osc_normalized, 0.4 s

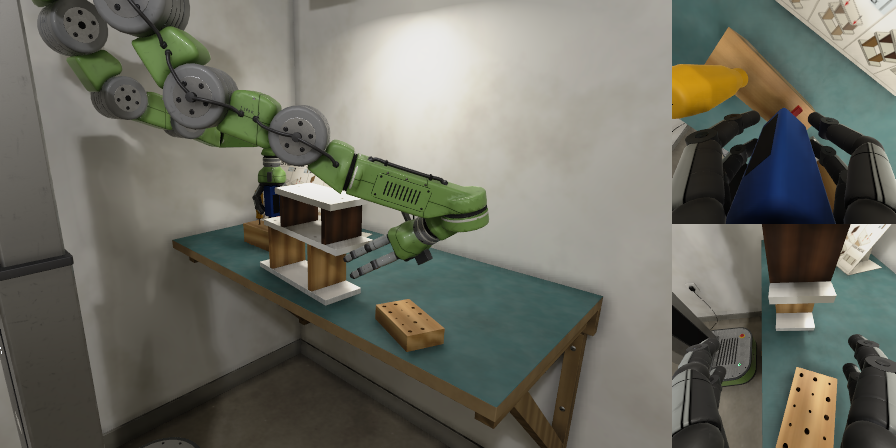R 461 -384 171, 8 80 -60, 100 -10 0, 126, tips 18 -79 144, 18 79 144, -18 79 144, -18 -79 144. L 620 220 140, -2 -1 -100, 68 -74 -1, 53, tips 18 34 146, 18 -35 146, -18 -34 146, -18 34 147. Base. Camera -224 -945 503, 67 68 -28, 71 -70 0

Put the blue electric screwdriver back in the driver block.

[0.000, 0.000, 0.000, 0.000, 0.000, 0.000, -1.00, 0.000, 0.000, 0.000, 0.000, 0.000, 0.000, 0.000, 0.000, 0.000, 0.000, 0.000, 0.000, -0.002, -0.003, 0.297, 0.000, 0.000, 0.000, 0.17, 0.000, 0.000, 0.000, 0.000, 0.000, 0.000, 0.000, 0.000, 0.000, 0.000, 0.000, 0.000, 0.000, 0.000, 0.000]
